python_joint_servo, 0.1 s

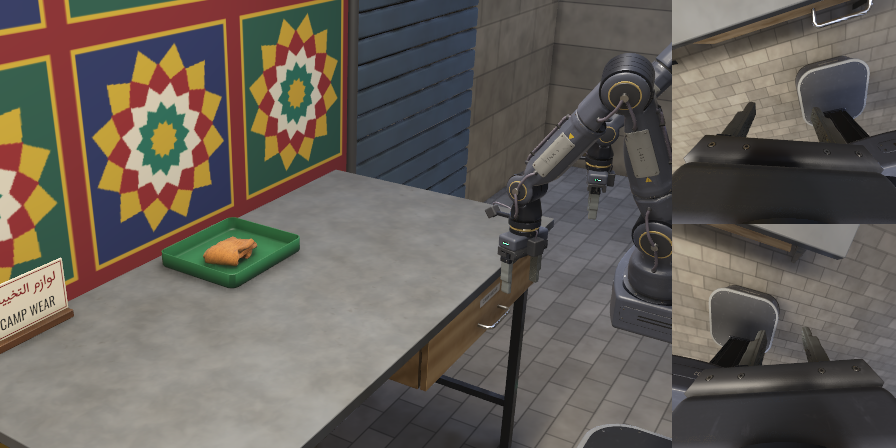R joints 18 18 19 130 -41 41 13, 331 -227 872, 0 0 -100, 35 -94 0, 50. L joints -2 16 -16 127 -27 38 -10, 328 283 873, -3 1 -100, -33 -94 0, 80. Torso joints 489. Base. Camera -246 1898 1714, 51 -77 -39, -83 -55 1
right.servo_j([0.317, 0.316, 0.335, 2.265, -0.721, 0.715, 0.234])
right.gripper.move(0.050)
left.servo_j([-0.043, 0.272, -0.271, 2.218, -0.475, 0.667, -0.169])
left.gripper.move(0.080)
torso.move(0.489)
base.move(0.000, 0.000, 0.000)

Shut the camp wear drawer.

finish()
